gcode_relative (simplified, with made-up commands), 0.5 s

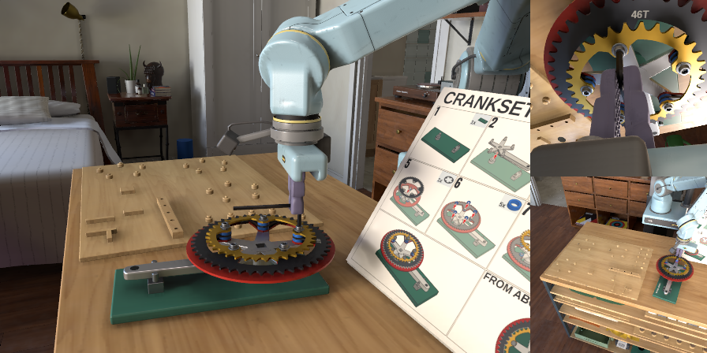R 574 187 944, -1 1 -100, 21 98 1, 4. Base. Camera 822 714 1156, -34 -89 -29, -93 35 1

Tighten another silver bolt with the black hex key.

G91 G1 X0.4 Y3.4 Z8.8 A-0.1 B0.0 C33.8 S0.0
